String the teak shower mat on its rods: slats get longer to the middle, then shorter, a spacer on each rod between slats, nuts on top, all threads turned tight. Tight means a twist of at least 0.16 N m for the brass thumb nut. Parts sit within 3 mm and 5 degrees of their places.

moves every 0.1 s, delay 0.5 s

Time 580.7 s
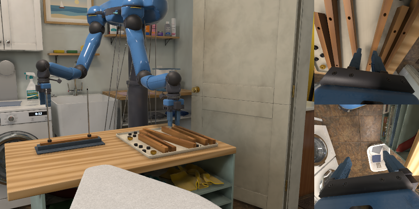C509 R334572667500600500562500422094e367525738 L522587599501600497588501548032e481532671

hold
hold
hold
L499511500
L499521500
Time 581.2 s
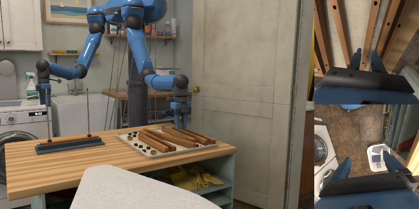C509 R333572667500600500562500422094e367525738 L529590599500600500588500548032e486529667

L499523500
L500519499
L500511500
hold
hold
L500499500500500500468
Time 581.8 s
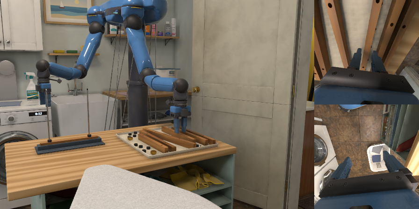C509 R333572667500600500562500422094e367525738 L528596599500600500588500548032e486529667

hold
hold
hold
hold
hold
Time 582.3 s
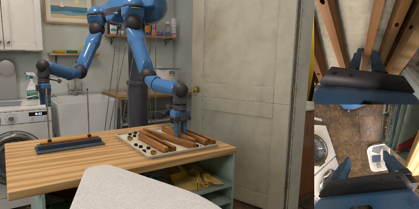C509 R333572667500600500562500422094e367525738 L528600599500600500588500548032e486528666

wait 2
R500497500 L500498500
R500492500e500492500 L500492500e500492500
R500487500e500486500 L500486500e500485500
R500487500e500486500 L500486500e501485499
R500494501 L500493501e500493500
hold
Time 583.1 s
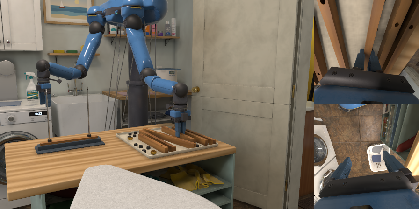C509 R333572667500600500562500422094e367525738 L528600599500600500588500548017e486528666

hold
hold
hold
L499488500
L498476500500501500500
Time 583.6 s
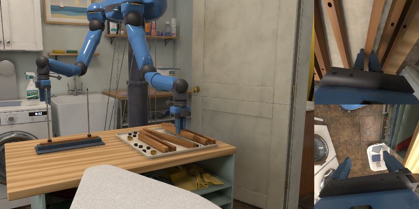C509 R333567667500600500562500422094e367520738 L528595599500600500588500548017e486523666

L491471497500503500500
L481472494500505500500
L470472490501509500500
L461473486501512501500
L456475483500513501500
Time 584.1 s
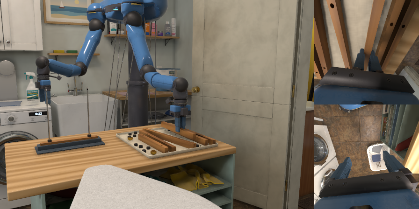C509 R333567667500600500562500422094e367520738 L528592599500600500588500548017e486524666

L454477483500514500500
L454478483500515500500
L455478482500515501500
L455478480500516501500
L454479480500516500500
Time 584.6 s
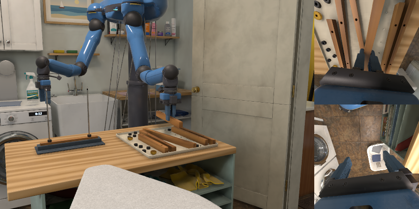C509 R333567667500600500562500422094e367520738 L513577593500600500594500533017e481525666

L454480480500516500500
L455480480500516501500
L455480479500517501500
L455480479500517500500
L455480479500517500500
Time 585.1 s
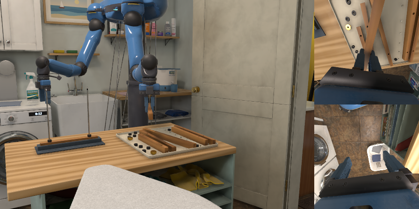C509 R333567667500600500562500422094e367520738 L488565583500600500600500504017e472524660

L455479479500517500500
L455479480500518501500
L454480480500518501500
L454480481500517500500
L453479483499517500500
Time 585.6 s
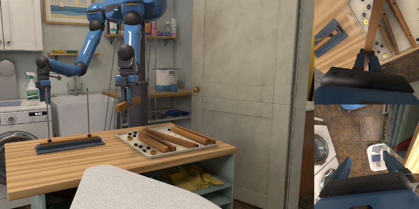C509 R333567667500600500562500422094e367520738 L463554571500600500596500473017e463517650

L453479486499517500500
L452479489500517500500
L451479494500516501500
L452480499500515501500
L455483508500513500500
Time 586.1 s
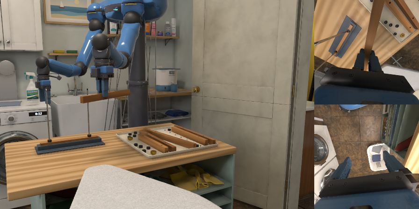C509 R333567667500600500562500422094e367520738 L437543560500600500582500442017e451505637

L459485516500510500500
L462488520500509500500
L466491521500507500500
L476496516500505500500
L486501510500503501500
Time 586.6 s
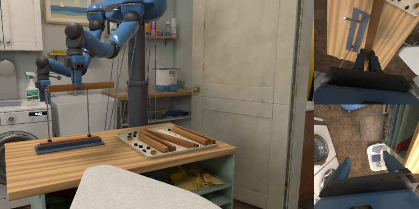C509 R333567667500600500562500422094e367520738 L411533556500600500560500420017e437491630

L494504504
L499505501
L501503500
hold
hold
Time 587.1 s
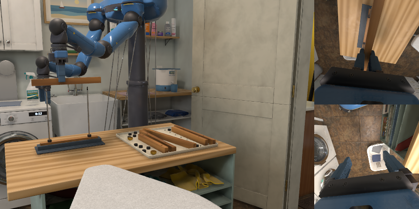C509 R333567667500600500562500422094e367520738 L393528566500600500549500413017e427491634

hold
L500499500500500499500
hold
L501502500
L501505501
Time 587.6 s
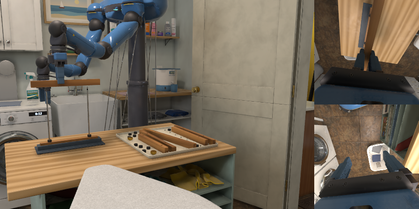C509 R333567667500600500562500422094e367520738 L392530566499600500549500413017e427492635

L501507501
L500507501
hold
hold
hold
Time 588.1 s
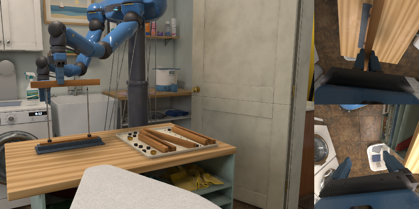C509 R333567667500600500562500422094e367520738 L392531566500600500549500413017e427492635

hold
hold
L501499500
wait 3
L500510501
L500521501
L500530501
L500533500
L501536500
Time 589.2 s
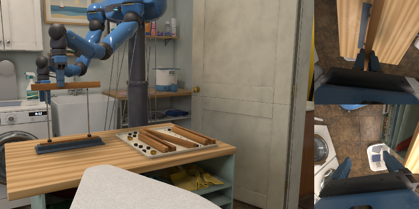C509 R333567667500600500562500422094e367520738 L392534566500600500549500413017e427493636

L501536500
L500536500
L500535501
L500528501
L500521500
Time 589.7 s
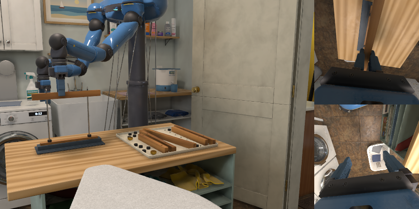C509 R333567667500600500562500422094e367520738 L392546566500600500549500413017e428495637

L500511500
hold
hold
hold
R500504501e500505500 L500503501e501505500
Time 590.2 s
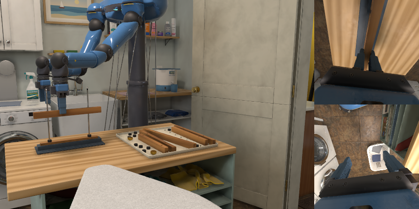C509 R333567667500600500562500422094e367520738 L392565566500600500549500413017e428495637

R500511500e500512500 L500511500e501513500
R500519500e500519500 L500519500e500519500
R500524500e501522501 L500524500e500520499
R500526500e501522501 L500526500e500519499
R500523500e500521500 L500523500e500519499
R500520500e500521500 L500519500e500520500
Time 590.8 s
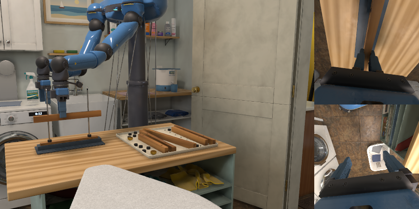C509 R333568667500600500562500422094e367521738 L392569566500600500549500413017e427495636

R500519501e500521500 L501519500e500521500
R500517501e500521500 L501517501e501523501
R500512500e500518500 L500511501e501522502
L500504500
hold
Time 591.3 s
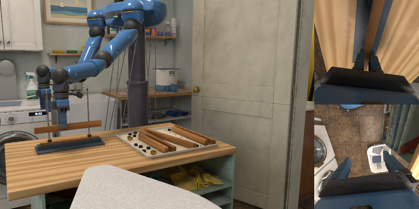C509 R333581667500600500562500422094e367532738 L392582566500600500549500413017e427505636

hold
hold
hold
L500500500500500500515
hold
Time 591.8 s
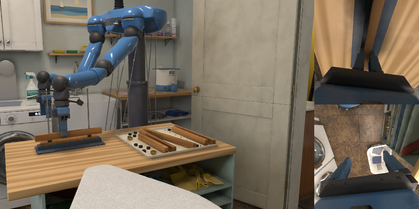C509 R333588667500600500562500422094e367542738 L392590566500600500549500413017e428516637

hold
L500499501
hold
hold
hold
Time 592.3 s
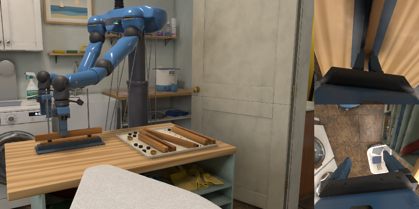C509 R333588667500600500562500422094e367541738 L392590566500600500549500413017e428515636

hold
L500490500
L501480499
L502478493499499502500
L505481485498497503496
L507481474497494505500
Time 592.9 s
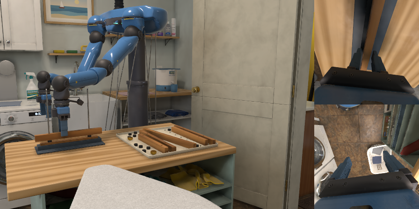C509 R333588667500600500562500422094e367541738 L392589566500600500549500413032e427515636

L510481467496492507500
L515483468496493507500
L520487474496495506500
L529488480495497507500
L538488484494498507500
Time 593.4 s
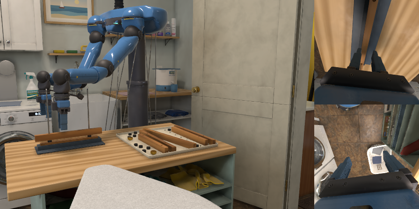C509 R333588667500600500562500422094e367541738 L393581563498600498550500414032e429515636

L544491490494500507500
L547492494495501508500
L549494498495502507500
L549494500495503506500
L549494501495503507500
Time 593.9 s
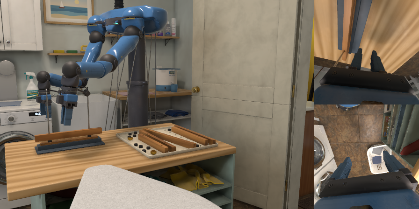C509 R333588667500600500562500422094e367541738 L403572547486598490560500420028e437510629

L549494501496503507500
L549494501496503507500
L549494501495503507500
L549494501495503508500
L548494501495503509500
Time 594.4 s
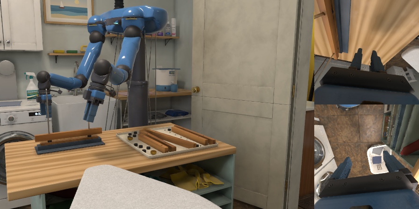C509 R333588667500600500562500422094e367541738 L429568544473594480558500418028e454524635

L549493501495503509500
L548493501494503509500
L542495501495502509500
L535499501496501507500
L522504500497501505500
